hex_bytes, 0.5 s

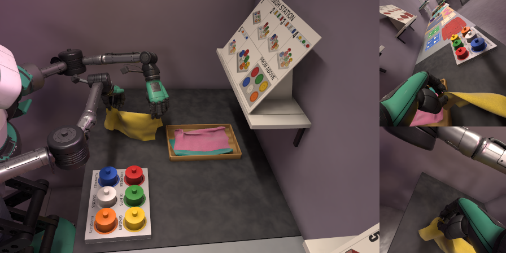R -254 790 1043, 0 100 1, 19 -1 98, 0, tips 17 43 122, 22 58 126, 4 57 125, -12 53 122, -28 54 109. L -72 772 993, 2 100 -1, -41 2 91, 0, tips 16 -42 122, 22 -57 126, 5 -57 124, -13 -51 122, -28 -53 109. Base. Camera 1694, 6 64 77, 100 -10 0

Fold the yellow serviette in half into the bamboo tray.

800800800800800800FEF8008008008008008008057F28078008008008008008008087F4807800800800FFF800800800800800800800800800800800800800800800800800800
